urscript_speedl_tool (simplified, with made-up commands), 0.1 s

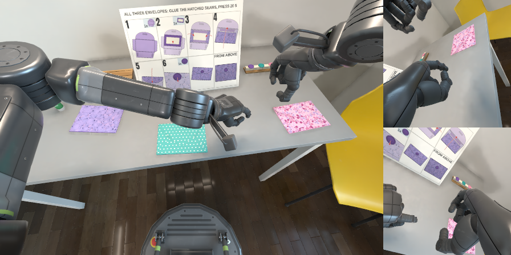R 221 301 302, 0 100 -8, 0 8 100, 21, tips 17 22 107, 17 72 108, 6 44 74, -10 40 66, -21 39 60. L 121 418 274, 17 98 12, -79 21 -57, 0, tips 32 -78 95, 29 -110 121, 6 -40 64, -10 -37 59, -22 -37 55. Base. Head 0 49. Camera 493, 0 85 53, 100 0 0

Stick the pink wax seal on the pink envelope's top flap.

right: speedl(in_tool([0.000, 0.000, 0.000, 0.00, 0.00, 0.00]), a=5)
right: rq_move(199)
right: set_thumb([0.000, 0.000, 0.000])
right: set_index([0.000, 0.000, 0.000])
right: set_middle([0.000, 0.000, 0.000])
right: set_ring([0.000, 0.000, 0.000])
right: set_little([0.000, 0.000, 0.000])
left: speedl(in_tool([0.000, 0.000, 0.000, 0.00, 0.00, 0.00]), a=5)
left: rq_move(255)
left: set_thumb([0.000, 0.000, 0.000])
left: set_index([0.000, 0.000, 0.000])
left: set_middle([0.000, 0.000, 0.000])
left: set_ring([0.000, 0.000, 0.000])
left: set_little([0.000, 0.000, 0.000])
set_base([0.067, -0.269, 0.01])
set_head([0.00, 0.00])
